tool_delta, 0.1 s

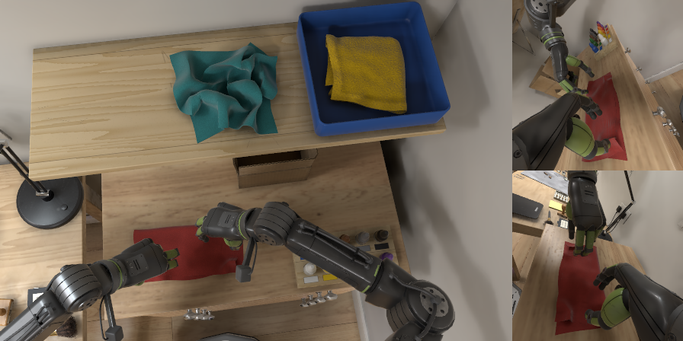R -68 991 170, -5 99 -13, -92 0 38, 46, tips 15 16 125, 23 78 125, 6 77 125, -10 40 66, -21 39 60. L -205 990 110, -4 99 12, -90 2 -44, 46, tips 15 -16 125, 24 -77 126, 7 -78 125, -10 -40 66, -21 -39 59. Base. Camera 1044, 1 95 32, 100 -1 0

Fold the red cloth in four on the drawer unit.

R492510495502500485501t500500499i500500500m500500500r500500500l501500499 L504496497501496509499t500500500i500500500m500500500l500500500 B500500500
